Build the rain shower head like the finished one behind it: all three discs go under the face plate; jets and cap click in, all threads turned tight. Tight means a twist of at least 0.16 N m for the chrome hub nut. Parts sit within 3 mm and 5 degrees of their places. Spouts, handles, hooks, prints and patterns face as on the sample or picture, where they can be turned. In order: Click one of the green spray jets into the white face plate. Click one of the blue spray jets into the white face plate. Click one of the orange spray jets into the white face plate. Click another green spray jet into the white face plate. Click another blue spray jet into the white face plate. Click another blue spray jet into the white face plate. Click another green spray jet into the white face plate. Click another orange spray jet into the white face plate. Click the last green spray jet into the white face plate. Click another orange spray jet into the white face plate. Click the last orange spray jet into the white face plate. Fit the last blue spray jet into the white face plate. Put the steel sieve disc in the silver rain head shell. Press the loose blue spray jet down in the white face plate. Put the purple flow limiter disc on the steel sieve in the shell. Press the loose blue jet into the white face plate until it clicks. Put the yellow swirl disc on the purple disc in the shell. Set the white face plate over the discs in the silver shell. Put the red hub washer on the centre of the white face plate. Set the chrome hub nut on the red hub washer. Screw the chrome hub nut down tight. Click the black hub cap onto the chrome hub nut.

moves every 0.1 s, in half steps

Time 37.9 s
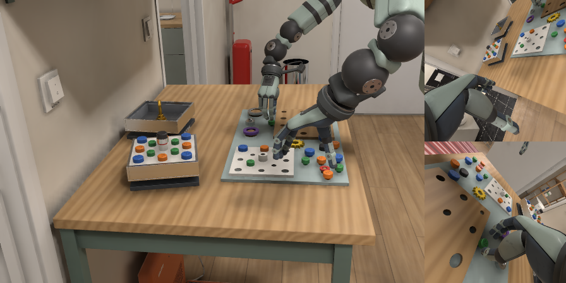C524 R536629587500600500461500408028t513519604i520560605m505560605r491534556e599538618 L536596441500600500582500442081t513510603i518411604m503411605r489410602e579503460

R501502499
hold
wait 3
R501500496
hold
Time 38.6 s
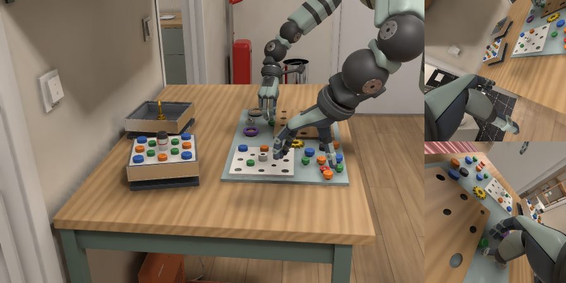C524 R536630587501600500460500408028t513519604i520560605m505560605r491534556e599538618 L536596441500600500582500442081t513510603i518411604m503411605r489410602e579503460

hold
hold
R500504500496500487500
R497512500493500476500
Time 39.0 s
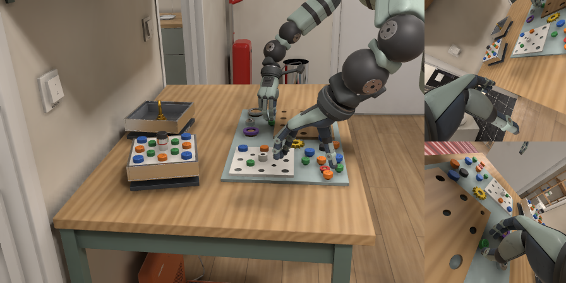C524 R536630587504600498461500408028t513519604i520560605m505560605r491534556e598539617 L536596441500600500582500442081t513510603i518411604m503411605r489410602e579503460

R497516500496500482500
R501516499t500501500i500498500m500499500
R504510499t500504500i500495500m500495500
R506506500
